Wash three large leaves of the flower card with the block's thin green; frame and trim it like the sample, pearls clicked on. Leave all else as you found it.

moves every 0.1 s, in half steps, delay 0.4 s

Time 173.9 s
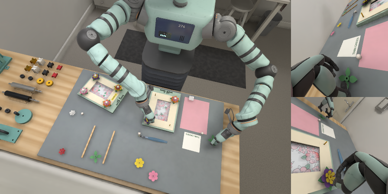C562 R511711331500600500550500413000t514533590i516542591m506537558e446628385 L597720306500600500577500564021t514484591i513437592m505463562e656669380

L500506502i500505500
Ri501499499 Lt500498500i500505500
Lt501497500i501505500
Lt501496500i501505500
Li501506499
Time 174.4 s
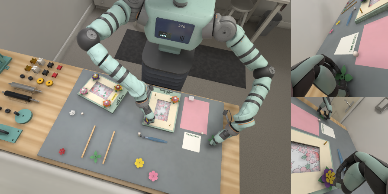C562 R511711331500600500550500413000t514533590i516542591m506537558e446628385 L597725306500600500576500565012t514478591i514445592m505463562e655672381

L499498504t500495499i501507499
Rt501502499 Lt500494499
Li501507498
L500498502i501508498
hold
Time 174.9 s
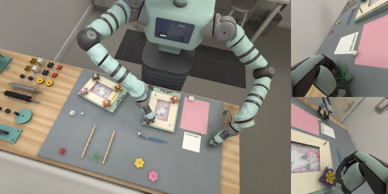C562 R511711331500600500550500413000t514533590i517542591m506537558e446628385 L597725306500600500576500565009t515477592i515449593m505463562e655672381

Lt500493498i501508497
hold
R500496502 L500498502t500496497i501506496
R498484501t500497500i499503500m500500501 L500486502t501493496i502508495m500500498
R492474500t500490501i498512501m500500503 L497468503m500500497
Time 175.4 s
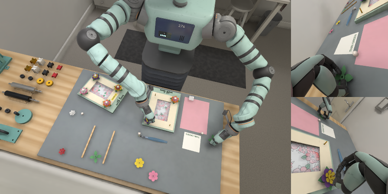C562 R511711331500600500550500413000t514533590i517542591m506537558e446628385 L597724306500600500576500565008t515477593i515450595m505463562e655672381

R465478493500504500500t500486501i498518501m500500504 L483444508500502500500
R430486482500510500500t500488501i498515500m500500504 L461428515500504500500m500500497
R404492473500514500500t499492501i498509500 L426434524500506500500
R386496469500514500500t500497500 L395452533500508500500
R380498469498516500500 L381472537500510500500m500500497
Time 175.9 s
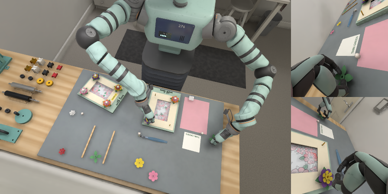C562 R508708330499600500549500413007t514525591i515553592m506536560e444625386 L596718307500600500576500565008t515477592i516450594m505463560e656668380

R381498473498516500500 L378486539500512500500
R382498484500516500500 L378494541500512500500i500506497
R382496494500518502500 L380498541500510502500e422536459
R380496508500520502500 L385502538500510502500e418536464
R381498521500520500500 L396510533500510502500e423530472
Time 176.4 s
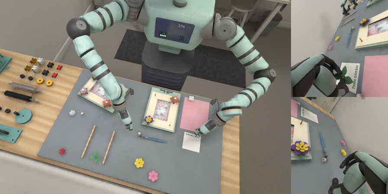C562 R477707322500600500536500407018t514518591i514561592m506536563e434623394 L568708315501600500581499558005t514476591i516452593m505463556e647668370

R385498537500520500500 L432522524e446528486
R390498550500520500500 L468528512500502500500e471524501
R399498563500520500500 L490518506
R408504569500520502500 L501504502
R421528566501518502500 L503500503
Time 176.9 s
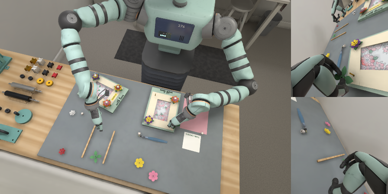C562 R444707325500600500519500402018t514518591i514561592m506536563e423623407 L540711324500600500586500552005t514476591i515452593m505463555e628677361

R439546552502514500500
R465550530
R486542513500502500500
R499522504
hold
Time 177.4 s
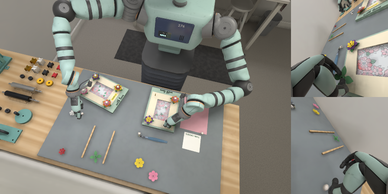C562 R420713341500600500502500400018t514518591i514561592m506536563e415624422 L538714325500600500586500551005t514475591i515452593m505463555e627678362

hold
hold
hold
hold
R506496501 L504498501
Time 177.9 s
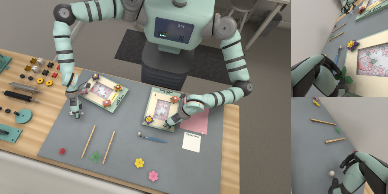C562 R418720343500600500501500400018t514518591i514561592m506536563e415628422 L538714324500600500586500551005t514476591i515452593m505463555e627678362

hold
hold
L501496502
hold
hold
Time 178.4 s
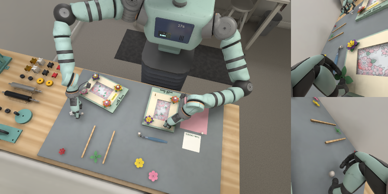C562 R418719343500600500501500400018t514518591i514561592m506536563e415628422 L538714324500600500586500551005t514475591i515452593m505463555e627678362

L500498502
L500500502
L501502502
L501504502
L502506500
L502506500
hold
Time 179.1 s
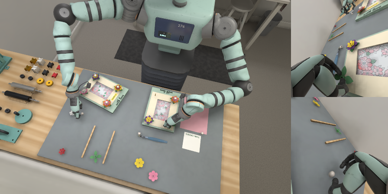C562 R418719343500600500501500400018t514518591i514561592m506536563e415628422 L538714324500600500586500551005t514475591i515452593m505463555e627679362

L501498502
hold
hold
L501506502
L501514502
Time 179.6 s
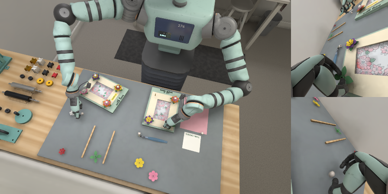C562 R418719343500600500501500400018t514518591i514561592m506536563e415628422 L538716324500600500586500551005t514475591i515452593m505463555e627679363

L502512500
L502508500
hold
hold
hold
R508500500
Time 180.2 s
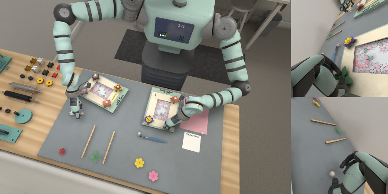C562 R418719343500600500501500400018t514518591i514561592m506536563e415628422 L538719324500600500586500551005t514475591i515452593m505463555e626681364

R513502499500500502500 L501498502
R510500501
R506498501
hold
hold
hold
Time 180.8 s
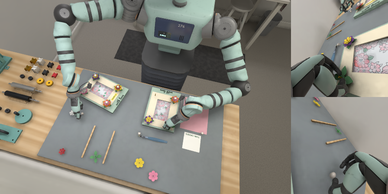C562 R419720342500600500501500400018t514518591i514561592m506536563e415628421 L538719324500600500586500551005t514475591i515452593m505463555e626681364

hold
hold
R501498504
hold
hold
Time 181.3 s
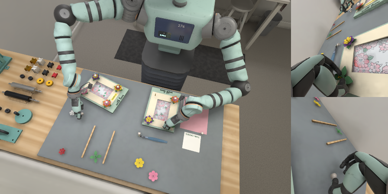C562 R419720342500600500501500400018t514518591i514561592m506536563e415628421 L538719324500600500586500551005t514475591i515452593m505463555e626681364

hold
R504510501t501506500i501495500
R504522501
R504516501i500495500
R502508500i501495500
Ri501495500
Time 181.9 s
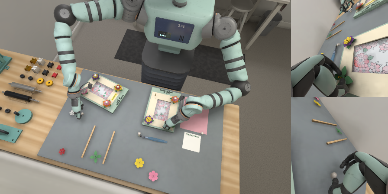C562 R419722342500600500501500400017t514519591i514560592m506536563e415629421 L538719324500600500586500551005t514475591i515452593m505463555e626681364

R503498503i501495500
Rt499502500i500495500
Rt500503500i500495500
Rt500504500i501495500
Ri501495500
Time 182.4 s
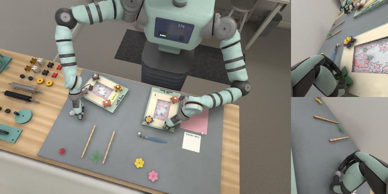C562 R419725342500600500501500400008t515524591i515552592m506536563e415632420 L538719324500600500586500551005t514475591i515452593m505463555e626681364

Rt500499499i500499499
Rt500503497i500496497m500500499
Rt501508495i501492495m500500497
Rt501511495i502490494
Rt501509496i502492495m500500497
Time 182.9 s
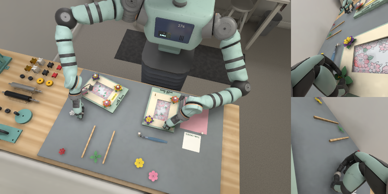C562 R419724342500600500501500400003t515526591i516547593m506536563e415632420 L538719324500600500586500551005t514475591i515452593m505463555e626681364

Rt501506497i501495497m500500497
R503494503t501505497 Lt500496498
R501482502m500500497 Lt500499499i500501498m500500501
R506466501e505470495 L502498500t500504500i499493499m500500502
R523442500500498500500m500500497e503458505 Lt500506499i499487498m500500506
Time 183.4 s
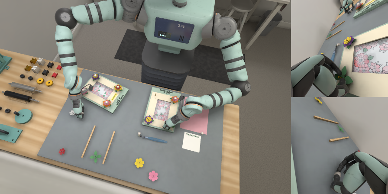C562 R419725342500600500501500400003t515526591i517547592m506537559e415632420 L538719324500600500586500551005t514475591i515452593m505463555e626681364

R544426497500494500500e503458511 Lt499507500i498486499
R580436494500488498500t500506497m500500498e506468500 Lt499505500m500500505
R612454490500482498500t500507497i501493496m500501498e511482482 Li500497500
R627474487500478500500t500509496i501492495e515496467 Lt500501500
R632488486500478500500t501510495i502490494e521506452 L501494502
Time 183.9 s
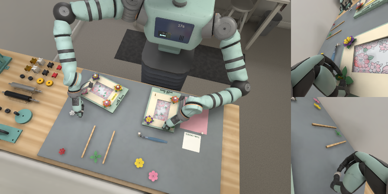C562 R424713342500600500503500400003t515526590i516547592m506537555e415624422 L538719324500600500586500551016t514481591i514441591m505463560e626681364

R633496487500480500500t501511494i502489493e527510443 L501470502
R632496486500480498500t501513494 L508444500
R632496486500478498500 L539432493500494500500
R631498488500478500500t501514493i501487492 L567432488500486500500
R633498489498478500500t501510495i500490494 L567450488500486500500
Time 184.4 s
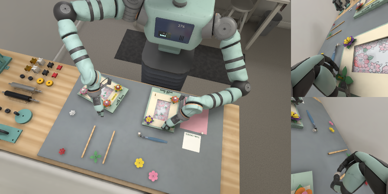C562 R458707338500600500521500402004t515526590i516547592m506538553e420622413 L538717324500600500586500551020t513483591i514438591m505463563e626680363

R632498486499478498500t501511495i500489494 L554472491500490500500
R623502486500480498500t501513494i503488492 L528486495500494500500
R610510489500482500500t501514493i503486491
R572522494498488500500 L500498502
R535530499499494498500
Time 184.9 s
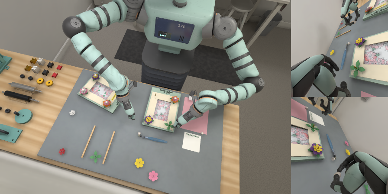C562 R494707333500600500541500409004t515526591i515547592m506538553e434626394 L552703322500600500581500559020t513483591i514438591m505463563e638670363

R510520502t501513494i502488493
R499504504t501509496i502492495
Rt501507497i501493496
hold
hold
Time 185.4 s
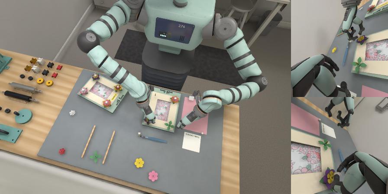C562 R512713331501600500550500413004t515526591i516547592m506538553e445632385 L553702321500600500580500560020t513483591i514438591m505463563e639670364

hold
R498498501
R496496501 L497498503
hold
hold
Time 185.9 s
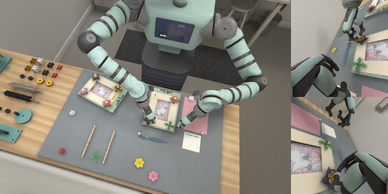C562 R512713331501600500550500413004t515526591i516547592m506538553e445632385 L553702321500600500580500560020t513483591i514438591m505463563e639670364

L500496502
hold
R499500504
R500502506
R502502507
R503502505
R501502504
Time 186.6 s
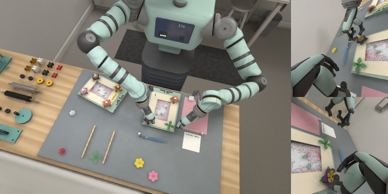C562 R511713331501600500550500413004t515526591i516547592m506538553e444632385 L553702321500600500580500560020t513483591i514438591m505463563e639670364

R500502502
R500502502
R500504502
hold
hold
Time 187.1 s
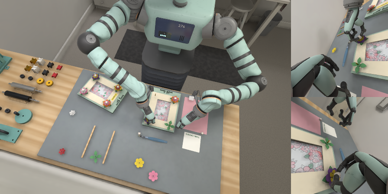C562 R512715332501600500550500413004t515526591i516547592m506538553e445633385 L553702321500600500580500560020t513483591i514438591m505463563e639670364

R499498504
hold
hold
Rt500504498i500496498
R500500502t500501500i500499500
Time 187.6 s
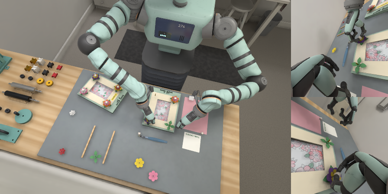C562 R512716332501600500550500413004t515526591i516547592m506538553e445634385 L553702321500600500580500560020t513483591i514438591m505463563e639670364

Rt500499500i500501500
Rt500498500i500502500
R499494504t500497500i500503500
R500488502t500496500i500504500
R500484502i499507500m500499504
R499484504t499500499m500499506
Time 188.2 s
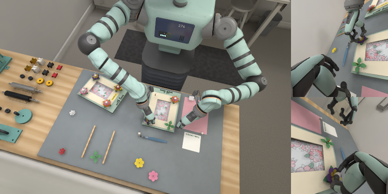C562 R512716332501600500550500413004t515525591i516547592m506538553e445634385 L553702321500600500580500560020t513483591i514438591m505463563e639670364

Rt499502499i499503499m500499507
Rm500500505
Rm500500504
hold
Rt500502500i500497500
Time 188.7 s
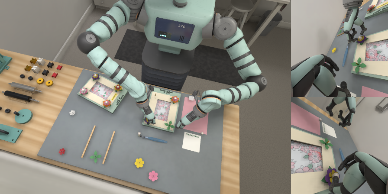C562 R512713332501600500550500413011t515522591i515554592m506536557e444632385 L553702321500600500580500560020t513483591i514438591m505463563e639670364

R497496503t500505500i500495500
R495496503
R495498503i500495500
Ri500495500
Rt500501500i500495500
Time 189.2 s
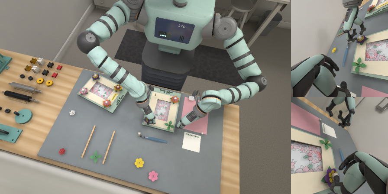C562 R512713332501600500550500413008t514524590i515553591m506536562e444632385 L553703321500600500580500560020t513483591i514438591m505463563e639670364

R500498502t500502500i500495500
R500500502t500503500i500496499
R500502502t500504500
R499506504t500504500i500498500
R499508504t500504500
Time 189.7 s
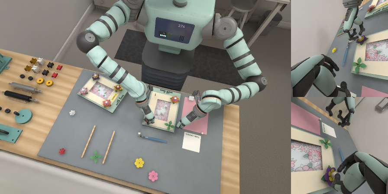C562 R511713332501600500550500413000t514529590i516546592m506536562e444632385 L553702321500600500580500560020t513483591i514438591m505463563e639670364

R499512504
R500516502t500504500
R498516501
hold
hold
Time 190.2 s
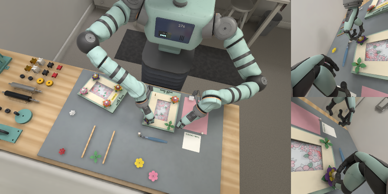C562 R511714332501600500550499413000t514532590i516543591m506536562e444633385 L553702321500600500580500560020t513483591i514438591m505463563e639670364

R498522501
R498528501
R498530501
Rt501502502
Rt501502502
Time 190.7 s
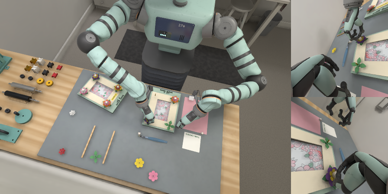C562 R511714332501600500550499413000t514533590i516543590m506536562e444633385 L553702322500600500580500560020t513483591i514438591m505463563e638670364

Rt501500501i500499501
R498524501t501504499i500497499m500500499 Lt500499500
R500506502t501499501i500502501
R500484502t500492503i498513503m499500500 L498494500
R498460501t500486504i498516503 L496472501502502500500
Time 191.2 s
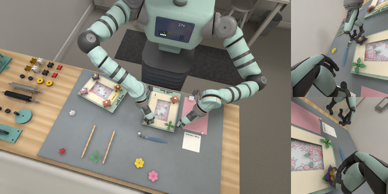C562 R511715332501600499550499413000t514532588i516543589m506536562e444634385 L553702322500600500580500560020t513483591i514438591m505463563e638670364

R496440501t499487502i497517502 L493446504
R488418497500506500500t499491501 L475424502507508504500
R474402487500514500500t500495500i499505500 L453414498515518506500
R454404472500522500500 L426422491521528507500e424470449
R437414457500532500500e494444523 L405438486527534509500e398480449
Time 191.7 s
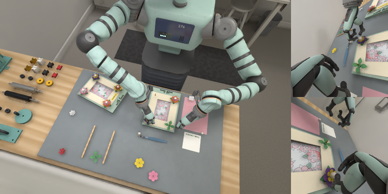C562 R511710331501600500550500413011t514523591i515555591m505536562e443628386 L552699321500600501581499559019t514482591i514438591m505463563e638666362

R423430445500538500500 L393454483532538512500e377482456
R414444441500542502500 L390468484532540512500e364482467
R408456439500546502500 L394480487530538512500
R406468439500548502500 L405490490526532511500
R405478436500550502500 L427494494520524509500
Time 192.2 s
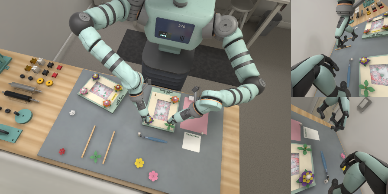C562 R499686323501600500531500405021t514516591i514563591m505536562e441611392 L534680319496598521592496538019t514482591i514438591m505463563e615658349

R405484434500550502500 L451498498513518507500
R406490432500550502500 L477500500505510503500
R408496433500550502500 L495500503
R411498436499546504500
R420500442499542504500
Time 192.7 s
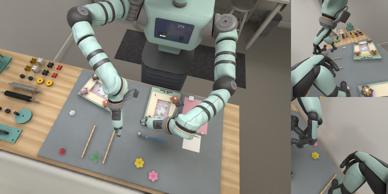C562 R473677305501600501486501401021t514516591i514563591m505536562e443611391 L508676316497589546600499507019t514482591i514438591m505463563e581650347

R441500458497532503500
R461500475497522503500
R480500491
R496500501500504502500
hold
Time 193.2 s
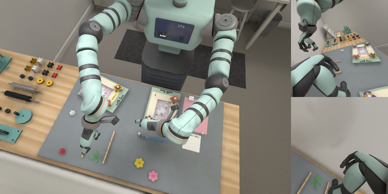C562 R449676287501600501446502416021t514516591i514563591m505536562e455622381 L506676316498588547600500504019t514482591i514438591m505463563e579649348

hold
hold
hold
R502498507
R504498509 L505496505
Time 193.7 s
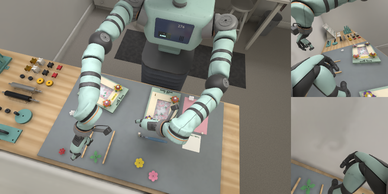C562 R444676285500600501440501420021t514516591i514563591m505536562e459626378 L507676316498588547600500504019t514482591i514438591m505463563e579649348

hold
hold
R505498505
hold
R503500505 L503500503
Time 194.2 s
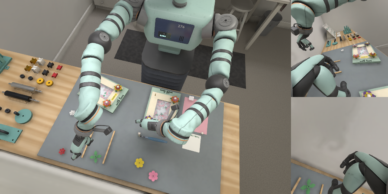C562 R445676285500600501440500420021t514516591i514563591m505536562e459625379 L507676316498588547600500504019t514482591i514438591m505463563e580649348

R501510504e501516496 L501510502e492516500
R501526504e493526494 L501524502502500500500e493536496
R501540504e487536493 L501538502e498554491
R500546502e486540492 L502548500e501562490
R501548502500500500500e485540492 L502550500e501560490
